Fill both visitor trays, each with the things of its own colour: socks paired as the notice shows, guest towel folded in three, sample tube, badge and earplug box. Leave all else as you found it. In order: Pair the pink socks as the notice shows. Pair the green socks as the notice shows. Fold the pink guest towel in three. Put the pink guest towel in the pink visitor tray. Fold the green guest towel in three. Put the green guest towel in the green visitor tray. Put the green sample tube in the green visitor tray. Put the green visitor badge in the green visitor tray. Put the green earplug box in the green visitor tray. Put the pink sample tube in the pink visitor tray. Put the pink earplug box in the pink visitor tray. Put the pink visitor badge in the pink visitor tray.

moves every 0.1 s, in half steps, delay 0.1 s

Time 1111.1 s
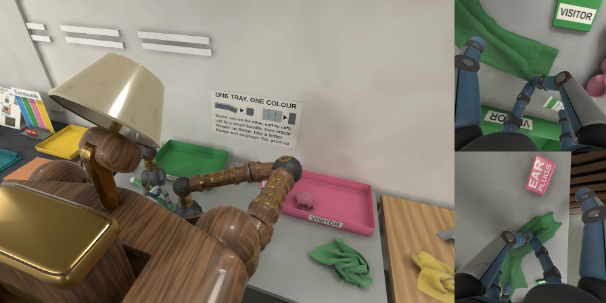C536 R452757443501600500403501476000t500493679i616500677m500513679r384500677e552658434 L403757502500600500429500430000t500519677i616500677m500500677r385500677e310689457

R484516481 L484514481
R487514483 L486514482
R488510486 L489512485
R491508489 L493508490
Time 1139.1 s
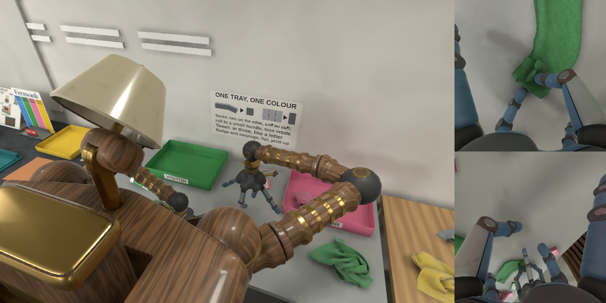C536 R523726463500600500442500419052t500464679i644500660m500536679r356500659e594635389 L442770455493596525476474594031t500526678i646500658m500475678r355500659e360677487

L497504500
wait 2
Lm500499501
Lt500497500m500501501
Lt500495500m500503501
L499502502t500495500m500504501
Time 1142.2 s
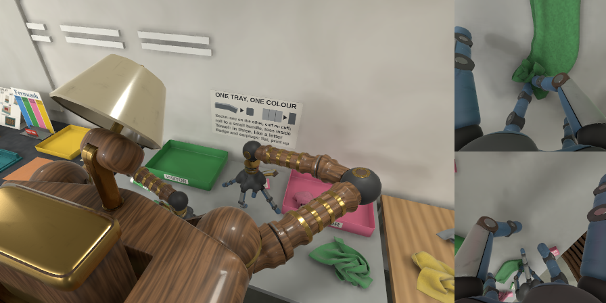C536 R523726463500600500442500419052t500464679i644500660m500536679r356500659e594635389 L442770457493596525476474594001t500518679i632500669m500497681r366500667e358677487

L496494505494498498500i492500505r508500505
L496488505492498497500i492500504r508500505
L496484505489496495500i495500502r508500504
L495480506486496495500i497500501
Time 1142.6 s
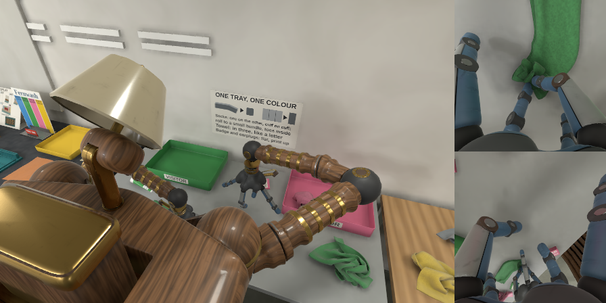C536 R523726463500600500442500419052t500464679i644500660m500536679r356500659e594635389 L441769457494597522475478594001t500518679i622500675m500497681r376500673e355675486

L494478508486494495500i496500501r504500502
L494478508485492494500i496500502r504500501
L495480511485492494500r503500501
L492482514485492494500
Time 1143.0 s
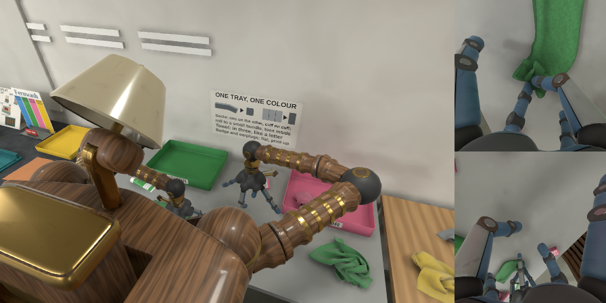C536 R523726463500600500442500419052t500464679i644500660m500536679r356500659e594635389 L440764459497599511470489595001t500517679i617500676m500497681r382500676e346673484

L493484517485490494500
L493484517486490492500
L491486516486488492500
L490488517486486492500
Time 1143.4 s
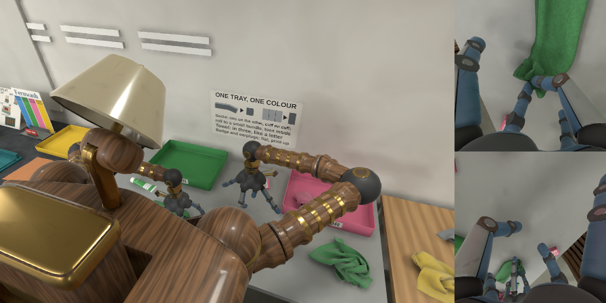C536 R522726463500600500442500419052t500464679i644500660m500536679r356500659e594635389 L439761462501600499464501593001t500517678i616500677m500497681r385500677e337673480

L490490517486486492500
L490492517486486492500
L490496517486488492500
L489498519486486492500
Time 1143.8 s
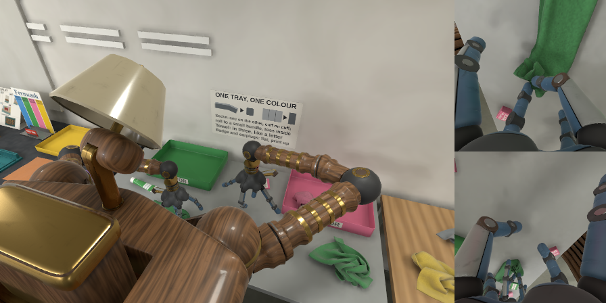C536 R522726463500600500442500419052t500464679i644500660m500536679r356500659e594635389 L437759466508599489454514588001t500517678i616500677m500497681r385500677e329674476

L489500519486486492500
L487502518486486492500
L488504516487486491500
L487504518489486492500
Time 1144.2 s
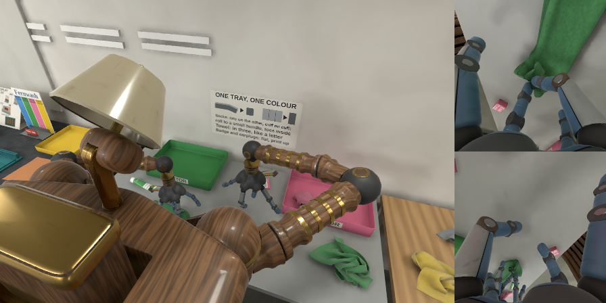C536 R522726463500600500442500419052t500464679i644500660m500536679r356500659e594635389 L435759470515597479446526580001t500517678i616500677m501497681r385500677e322678470

L487506518489486492500
L488508516490486490500
L487510515490486490500e479522475
L486512512490486490500e482524474
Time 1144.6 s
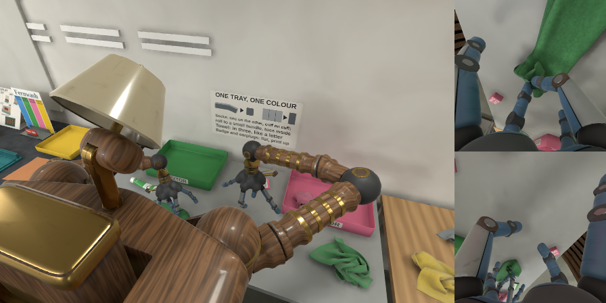C536 R522726463500600500442500419052t500464679i644500660m500536679r356500659e594635389 L433760475524593472440537571001t500517678i616500677m501497681r385500677e316683464

L486514512490486490500e484528474
L490514510491488491500e488524479
L491510509493490493500
L494508505495492496500
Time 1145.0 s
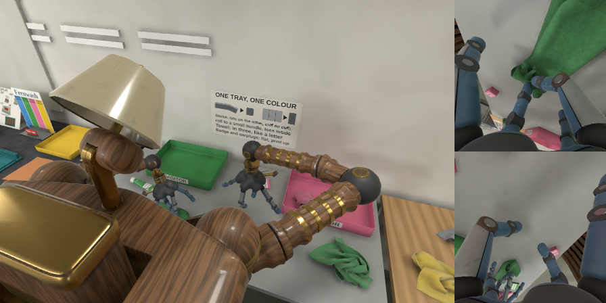C536 R522726463500600500442500419052t500464679i644500660m500536679r356500659e594635389 L431763477534588468437547562000t500517678i616500677m501496681r385500677e312688459

L496506502497494498500
hold
hold
L500498497500500500500
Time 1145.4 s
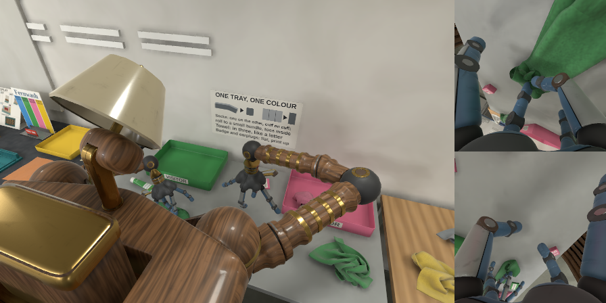C536 R522726463500600500442500419052t500464679i644500660m500536679r356500659e594635389 L430765479538586467435550557000t500516678i616500677m501496681r385500677e310691456

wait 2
L501500498t500486492m499525484
L501502498t500491495i508500496m499515490r492500496
L502502497t500499498i517500491m499496496r483500491
Lt500506501i528500481m499481500r477500486
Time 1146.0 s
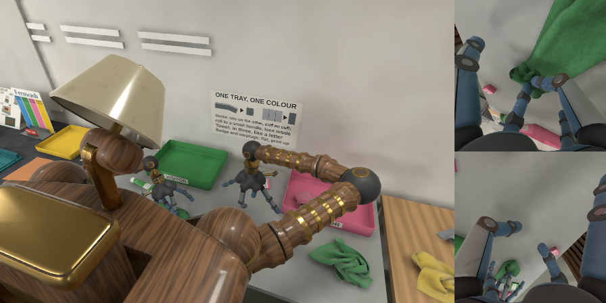C536 R522726463500600500442500419052t500464679i644500660m500536679r356500659e594635389 L430765479538586467435550557001t500516678i619500676m501496681r381500675e310691456

Lt500508502i523500484m499476501
L500500497t500508502m499480498r486500490
Lt500503501i507500495m500492499r491500493
Lm500501499r493500495
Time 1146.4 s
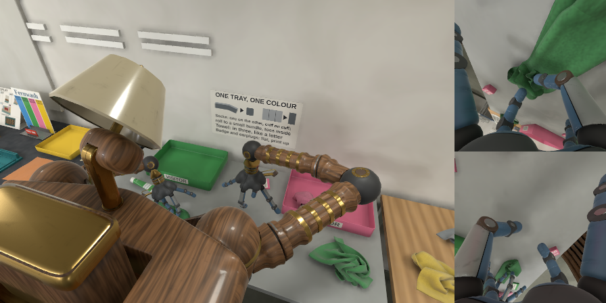C536 R522726463500600500442500419052t500464679i644500660m500536679r356500659e594635389 L430765478538586467435550557029t500523679i645500659m500475679r359500662e310691456

Lt500499500
hold
hold
Li502500498
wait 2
L496494502t500502500m500498500
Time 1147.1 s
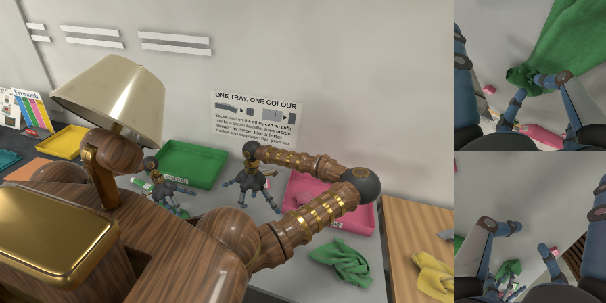C536 R522726463500600500442500419052t500464679i644500660m500536679r356500659e594635389 L430765478538586467435550557026t500523679i644500659m500477679r354500658e310691456

L492490504502500501500t500508500m500492500
L487486508t500509500m500491500
L485482511504502505500
L487476511509502509500
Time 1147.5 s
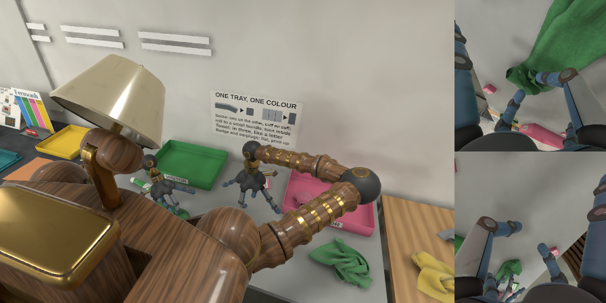C536 R522726463500600500442500419052t500464679i644500660m500536679r356500659e594635389 L427763480537587467435549558040t500530679i644500659m500471679r354500658e309690456

L493472507512502514500
L500470500514502515500
L507468493515504516500
L511470488517504517500e528450540
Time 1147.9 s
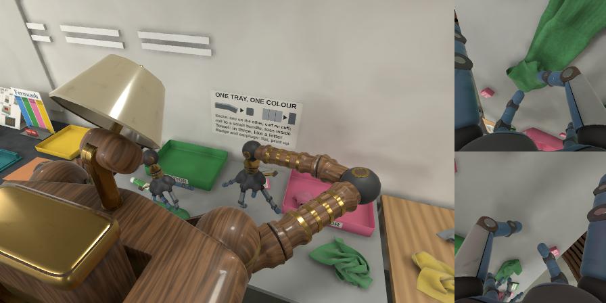C536 R522726463500600500442500419052t500464679i644500660m500536679r356500659e594635389 L426758482527593475432537563044t500532679i644500659m500468679r354500658e310682460

L514474488517506517500e534452542
L518478486517506517500e538458543
L518482481517506517500e546462543
L520488480517508517500e550464544
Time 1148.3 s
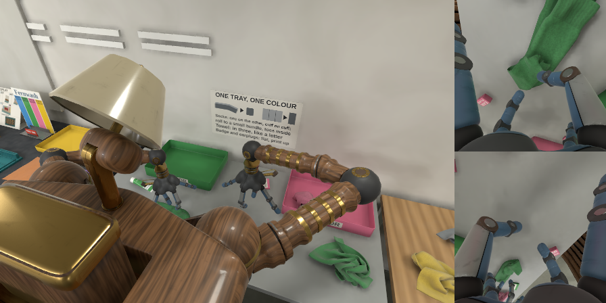C536 R522727463500600500442500419052t500464679i644500660m500536679r356500659e594635389 L429752480514598488431518570044t500532679i644500659m500468679r354500658e316672468

L521492481517508517500
L524496478515508516500
L525500476517510515500
L526502474517510515500
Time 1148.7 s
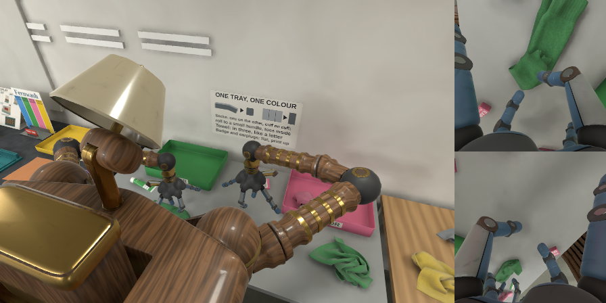C536 R522726463500600500442500419052t500464679i644500660m500536679r356500659e594635389 L433751476501600500434501575044t500532679i644500659m500468679r354500658e328665477

L524502473517510515500
L522502476515510513500
L520502480513510512500
L513502485509506509500
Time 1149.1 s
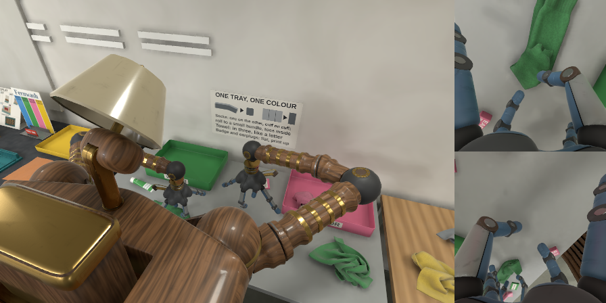C536 R523726463500600500442500419052t500464679i644500660m500536679r356500659e594635389 L438752471491599512441485579044t500532679i644500659m500468679r354500658e343662484

L508500489506504505500
hold
hold
L498500499
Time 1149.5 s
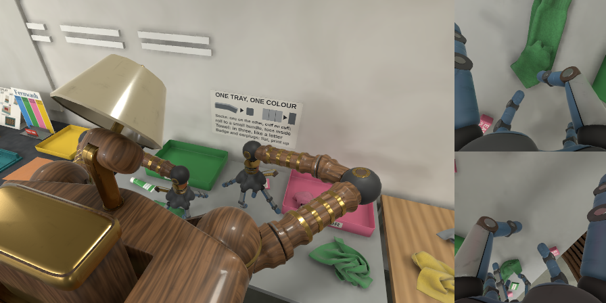C536 R523726463500600500442500419052t500464679i644500660m500536679r356500659e594635389 L440752470489598517443480580044t500532679i644500659m500468679r354500658e350661487

hold
Lt500498500i502500498m500502500
L501504496502504501500t500496499i501500499m500506498
L499510494502508501500t500498500i502500498m500502500
L499516492499514502500i503500497
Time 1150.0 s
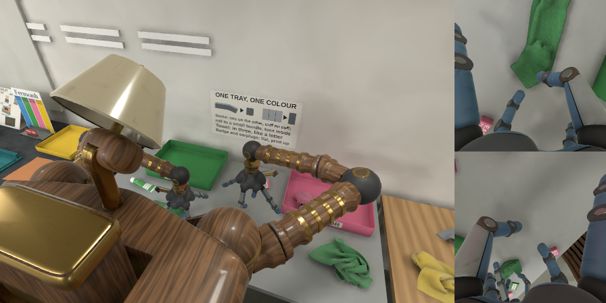C536 R523726463500600500442500419052t500464679i644500660m500536679r356500659e594635389 L440753470488598518445479581039t500529679i643500660m500471678r354500658e351661487

L500520490500518500500
L500524490500518500500m500499500
L498526489500518500500i504500496
L500526490500516500500
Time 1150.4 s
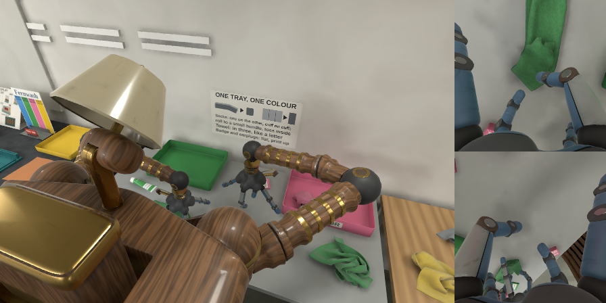C536 R522726463500600500442500419052t500464679i644500660m500536679r356500659e594635389 L440758468490598519456479587040t500530679i643500660m500471679r354500658e352663487

L499526492500514500500
L499526494500510500500
L500526497500506500500
L498524499
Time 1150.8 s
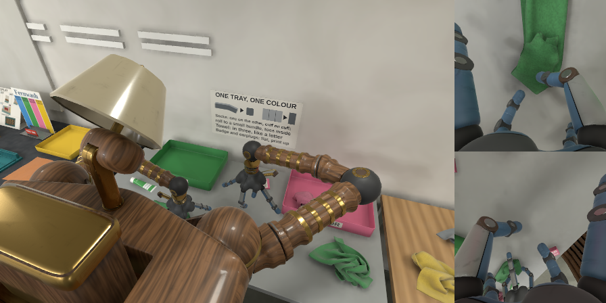C536 R523726463500600500442500419052t500464679i644500660m500536679r356500659e594635389 L440765467492598519465479591040t500530679i643500660m500470679r354500658e352665487

L498520499
L498514499e502502501
L498510499
hold
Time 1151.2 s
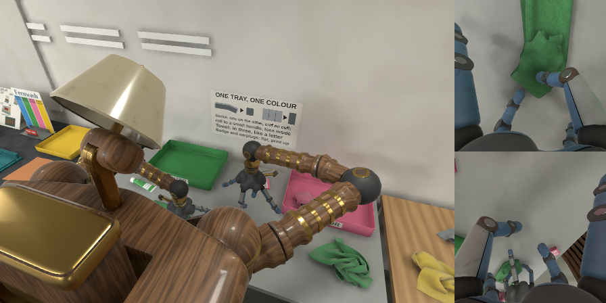C536 R522726463500600500442500419052t500464679i644500660m500536679r356500659e594635389 L440769467492598519465479591040t500530679i643500660m500470679r354500658e353667487

hold
hold
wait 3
L498502499
L498504499
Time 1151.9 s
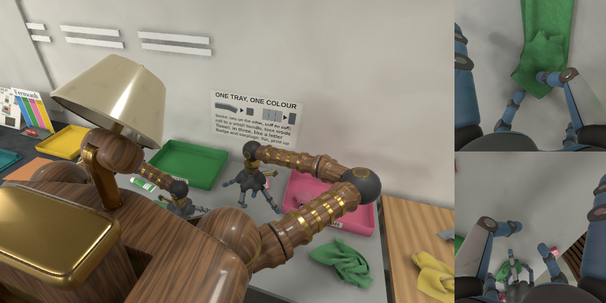C536 R523726463500600500442500419052t500464679i644500660m500536679r356500659e594635389 L440769467492598519465479591040t500530679i643500660m500470679r354500658e353667487

hold
L500502500
L500504500
hold
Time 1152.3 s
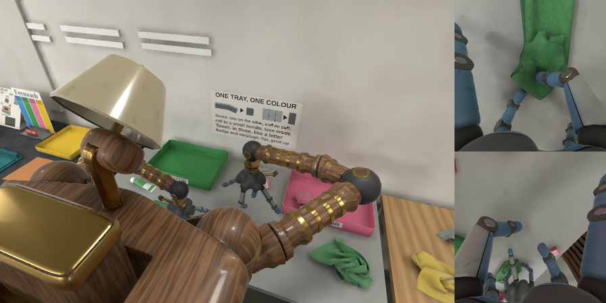C536 R523726463500600500442500419052t500464679i644500660m500536679r356500659e594635389 L440770467492598519465479591040t500530679i643500660m500471679r354500658e353668487

L498502499
hold
L498502499
Lm500498501
hold
Lm500498502
Lm500497502
hold
L499504502t500495500i503500497m500503501
hold
L496502502t500495500m500503501
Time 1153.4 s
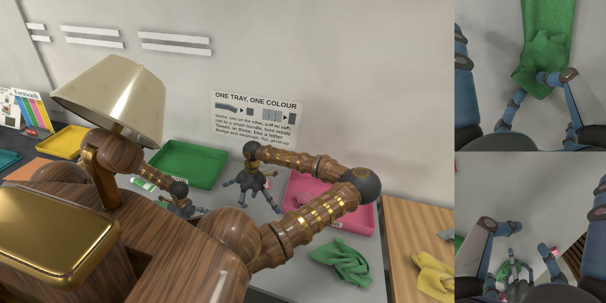C536 R523726463500600500442500419052t500464679i644500660m500536679r356500659e594635389 L440771467492598519465479592037t500529679i643500660m500472678r354500658e353668487

L496500502t500495500i503500497m500503501
L498502503t500495500m500504501
Lt500495500
L497502500t500494500m500504501
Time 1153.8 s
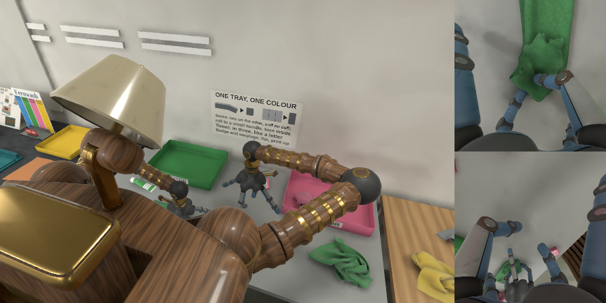C536 R523727463500600500442500419052t500464679i644500660m500536679r356500659e594635389 L439771468492598519465479591025t500523679i642500661m500478678r354500658e352668487

L496502502t500494499m500504500
L498502503t500494499m500505500
Lt500494499m500505500
L499502502t500495500m500505500
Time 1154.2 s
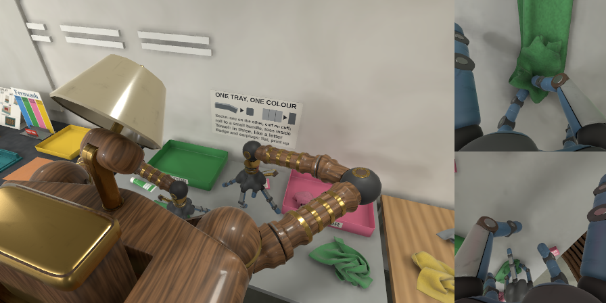C536 R523726463500600500442500419052t500464679i644500660m500536679r356500659e594635389 L439771469492598519465479591014t500517679i642500661m500483679r354500658e352668487

Lt500497500m500505500
L497502500t500501500m500506500
Lm500506499
L499504502m500507499
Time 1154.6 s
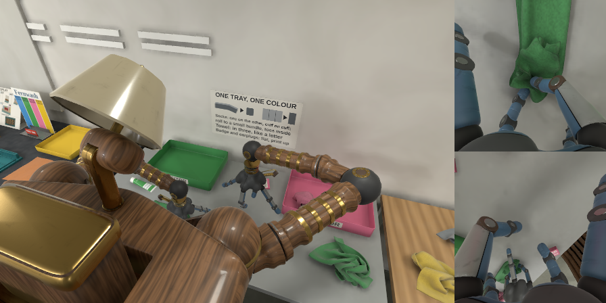C536 R523726463500600500442500419052t500464679i644500660m500536679r356500659e594635389 L439771469492598520465479591008t500514679i642500661m500487680r354500658e352668487

L499502502m500508501
hold
Lt500492496i503500497m500510493r501500501
Lt500484492i499500501m500517486r505500504
